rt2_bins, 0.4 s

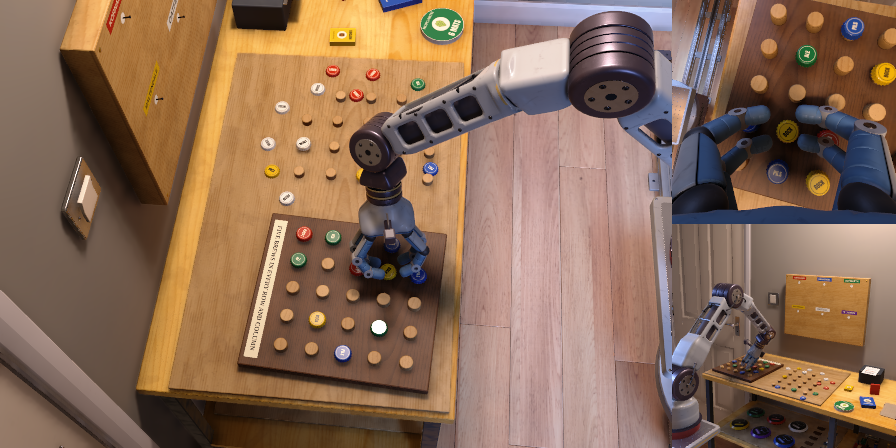R 875 101 59, -11 48 -87, 98 21 -1, 24, tips 18 -21 132, 18 19 131, -18 23 132, -18 -21 132. Base. Camera 821 721 1370, 11 -47 -88, -99 -11 -6

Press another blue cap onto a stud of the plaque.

0 111 65 136 128 128 128 163 128 124 127 128 133 128 128 129 128 128 126 127 128 128 128
